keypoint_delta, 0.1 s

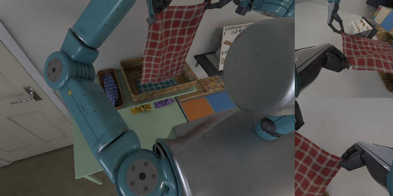R 246 236 617, -42 77 48, -26 -61 75, 0, tips 15 42 123, 21 56 125, 5 53 124. L 42 235 547, -20 79 58, -82 19 -54, 0, tips 16 -44 123, 22 -58 125, 4 -54 124. Base. Camera 1095, 5 81 58, 100 -6 0

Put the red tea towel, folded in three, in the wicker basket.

R500512500502504495502505496t502512495i500491497m500498499 L499513500502504495502505495t502484493i498513495m500504498 B500500500
